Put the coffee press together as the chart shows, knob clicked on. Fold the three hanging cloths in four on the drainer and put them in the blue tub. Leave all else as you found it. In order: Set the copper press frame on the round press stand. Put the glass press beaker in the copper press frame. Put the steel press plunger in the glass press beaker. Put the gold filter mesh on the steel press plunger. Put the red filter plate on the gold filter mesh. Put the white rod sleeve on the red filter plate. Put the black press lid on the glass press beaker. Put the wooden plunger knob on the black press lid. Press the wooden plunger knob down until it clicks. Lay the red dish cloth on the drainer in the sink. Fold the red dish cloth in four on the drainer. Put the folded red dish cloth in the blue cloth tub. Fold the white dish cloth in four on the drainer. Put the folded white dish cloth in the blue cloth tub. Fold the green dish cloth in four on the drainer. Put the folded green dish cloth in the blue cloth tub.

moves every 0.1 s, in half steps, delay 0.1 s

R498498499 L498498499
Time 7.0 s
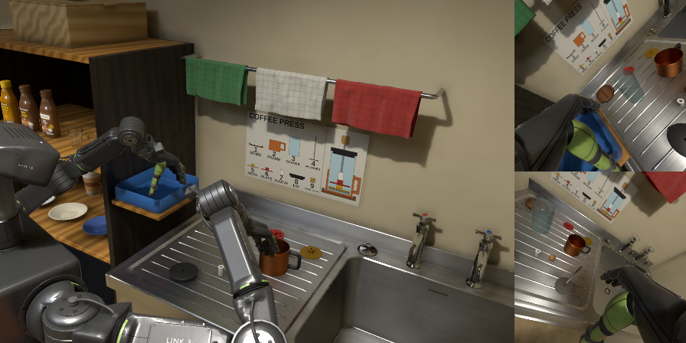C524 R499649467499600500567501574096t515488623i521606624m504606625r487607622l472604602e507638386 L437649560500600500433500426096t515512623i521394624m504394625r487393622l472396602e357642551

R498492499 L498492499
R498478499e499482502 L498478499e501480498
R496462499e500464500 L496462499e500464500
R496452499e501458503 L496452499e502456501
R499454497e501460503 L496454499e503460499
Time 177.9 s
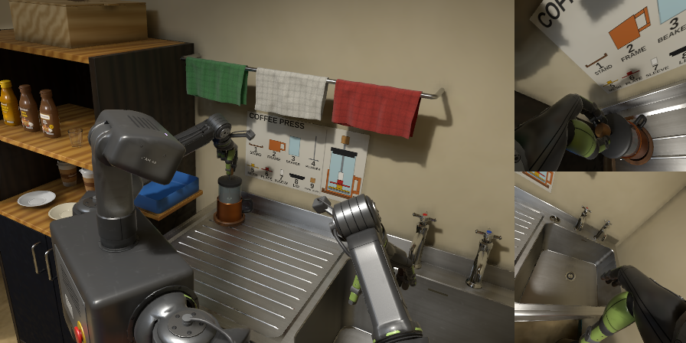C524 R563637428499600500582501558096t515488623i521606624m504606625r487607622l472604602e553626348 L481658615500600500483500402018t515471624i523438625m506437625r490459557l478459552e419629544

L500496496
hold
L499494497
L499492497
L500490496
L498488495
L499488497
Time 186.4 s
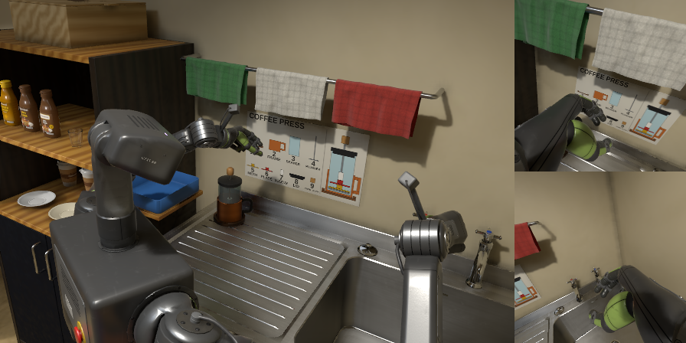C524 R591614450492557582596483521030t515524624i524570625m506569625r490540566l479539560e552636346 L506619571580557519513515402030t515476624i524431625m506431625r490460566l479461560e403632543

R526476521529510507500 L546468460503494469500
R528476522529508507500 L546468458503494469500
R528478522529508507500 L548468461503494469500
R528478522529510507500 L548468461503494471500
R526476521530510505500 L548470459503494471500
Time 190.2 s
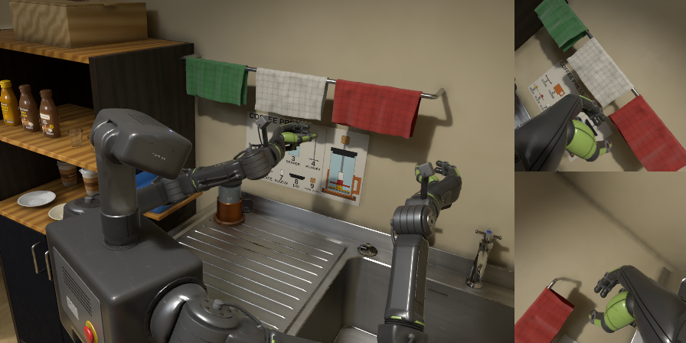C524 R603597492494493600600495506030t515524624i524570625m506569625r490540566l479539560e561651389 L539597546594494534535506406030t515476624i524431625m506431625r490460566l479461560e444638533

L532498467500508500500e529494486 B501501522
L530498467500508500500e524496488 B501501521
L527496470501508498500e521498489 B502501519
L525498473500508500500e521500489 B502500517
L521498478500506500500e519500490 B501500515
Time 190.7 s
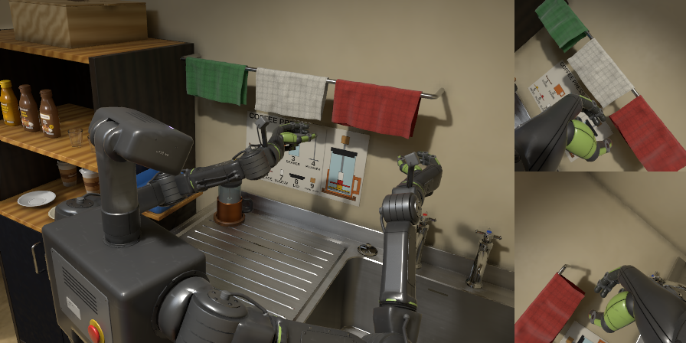C524 R597597505486493599599495513030t515524624i524570625m506569625r490540566l479539560e563651398 L539597546594493535535506407030t515476624i524431625m506431625r490460566l479461560e442638532

L519498479500506500500e516500491 B501500513
L514496482e513494494 B501501511
L507498488500502500500e508496497 B501501508
L502498494500502500500 B501500505
L499498497
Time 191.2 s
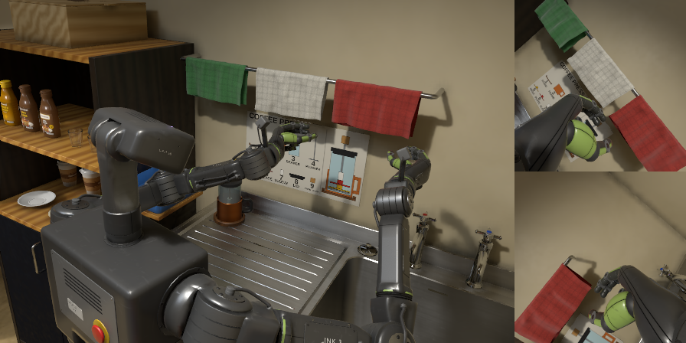C524 R593597513482493598598495518030t515524624i524570625m506569625r490540566l479539560e564651405 L538597547593494535535506407030t515476624i524431625m506431625r490460566l479461560e441637530

hold
hold
hold
hold
hold
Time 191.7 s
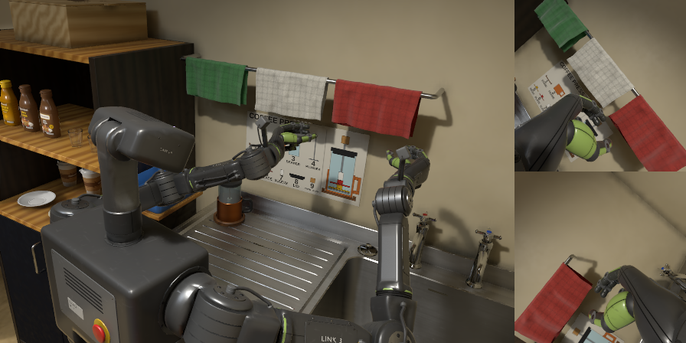C524 R593597513482493598598495518030t515524624i524570625m506569625r490540566l479539560e564651405 L539597547594494535535506407030t515476624i524431625m506431625r490460566l479461560e441637530

R502496516 L506496511e509512493
R510494530 L517492524e518518488
R514494540 L524492533e517506489
R516496547 L525492540e516490493
R516492551 L528488543
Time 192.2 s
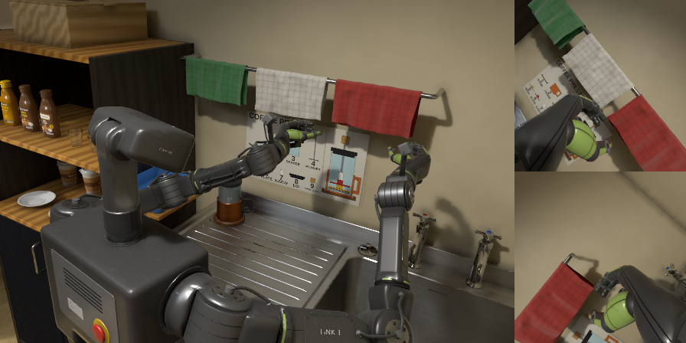C524 R597597522481493598598495518030t515524624i524570625m506569625r490540566l479539560e563648412 L544596554594494535535506407030t515476624i524431625m506431625r490460566l479461560e445638528

R518492552500502500500 L530488544501502498500
R520492553 L530488544
R520494553 L530490544
R518494548 L527490541e522476487
R517494543 L522492537e518478488
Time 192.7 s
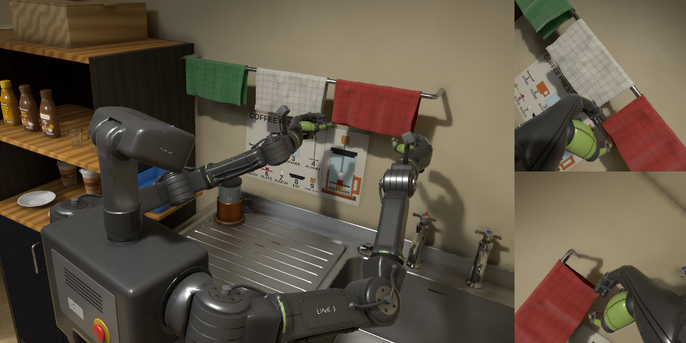C524 R603596535482493598598495518030t515524624i524570625m506569625r490540566l479539560e561642423 L553594565594493534534506406030t515476624i524431625m506431625r490460566l479461560e450635526

R516496536 L517494533e520482486
R512496530 L514496529e516484487
R508500523 L508500523
R505498515 L505498515
R500496506 L501494509
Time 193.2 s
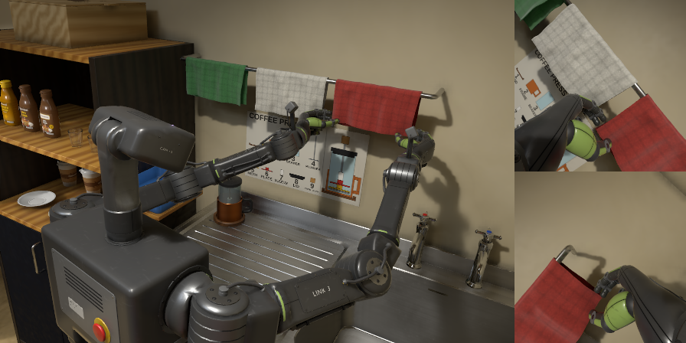C524 R608595545482493598598495518030t515524624i524570625m506569625r490540566l479539560e557632433 L559594574594493534534506406030t515476624i524431625m506431625r490460566l479461560e454629522

hold
hold
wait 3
R492498499
R490498498 L494498498
hold
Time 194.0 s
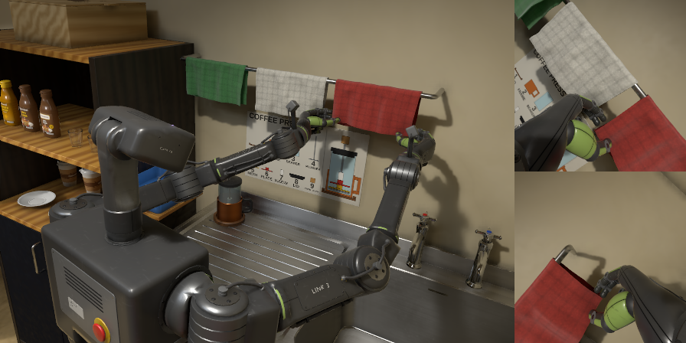C524 R608595545482493598598495518030t515524624i524570625m506569625r490540566l479539560e556631433 L559594574594493534534506406030t515476624i524431625m506431625r490460566l479461560e455629522

hold
hold
R500496496
R505496493
R505498491
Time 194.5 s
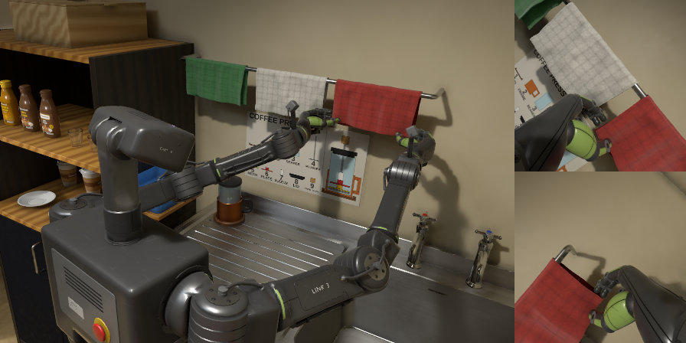C524 R609595545482493598598495518030t515524624i524570625m506569625r490540566l479539560e556631433 L559594574594493534534506406030t515476624i524431625m506431625r490460566l479461560e454629522

R503498493
R500498494
hold
hold
hold
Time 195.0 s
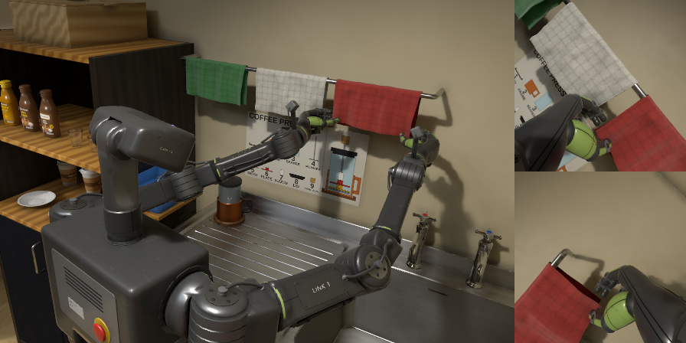C524 R610595544482493598598495518030t515524624i524570625m506569625r490540566l479539560e557630433 L559594574594493534534506406030t515476624i524431625m506431625r490460566l479461560e454629522

hold
hold
hold
hold
hold
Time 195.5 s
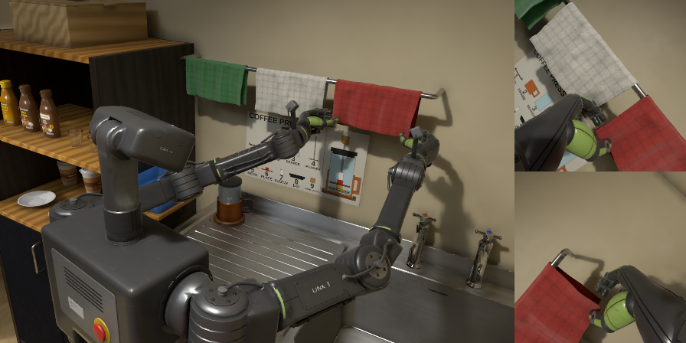C524 R610595544482493598598495518030t515524624i524570625m506569625r490540566l479539560e557630433 L559594574594493534534506406030t515476624i524431625m506431625r490460566l479461560e454629522

R487498501 L499498497
R481498505 L502498494
R478498507 L505496493
R479498505 L505496493
R479496505 L503498493
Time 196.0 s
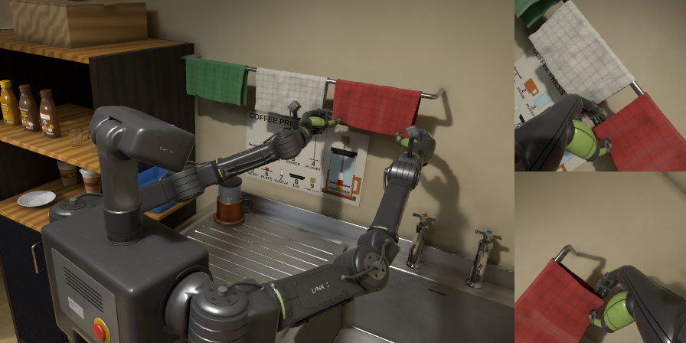C524 R607595546482493598598495518030t515524624i524570625m506569625r490540566l479539560e556631434 L561594573594493534534506406030t515476624i524431625m506431625r490460566l479461560e456629521

R479496505 L504498491
R479496505 L505498493
R479498505 L505496493
hold
hold
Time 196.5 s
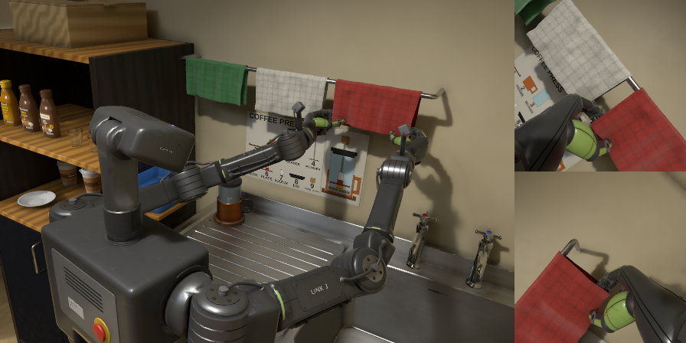C524 R604595547482493598598495518030t515524624i524570625m506569625r490540566l479539560e555633435 L563594572594493534534506406030t515476624i524431625m506431625r490460566l479461560e458628519

hold
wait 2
Rt500506500i500495500m500495500 Lt500494500i500504500m500505500
hold
Rt500505500i500494500m500495500 Lt500495500i500504500m500505500
Rt500505500i500494500m500495500 Lt500496500i500504500m500505500
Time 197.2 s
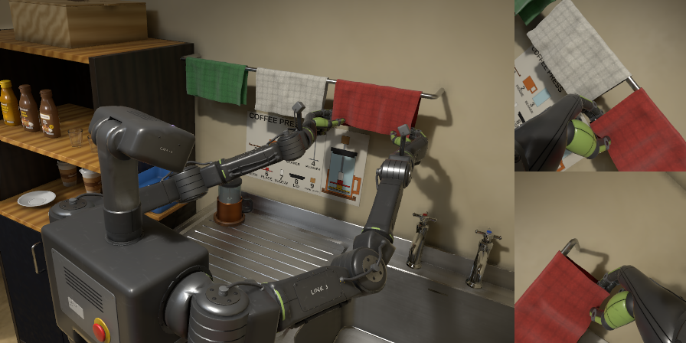C524 R604595547482493598598495518019t515530625i524564626m506564625r490540566l479539560e555633435 L563594572594493534534506406020t515470624i524435625m506436625r490460566l479461560e458628519

Ri500494500m500495500 Lt500496500i500504500m500505500
Rt500505500i500494500m500495500 Lt500496500i500505500m500505500
Rt500505500i500494500m500495500 Lt500495500i500505500m500505500
Rt500505500i500494500m500495500 Lt500495500i500505500m500505500
Rt500505500i500494500m500494500 Lt500495500i500505500m500505500
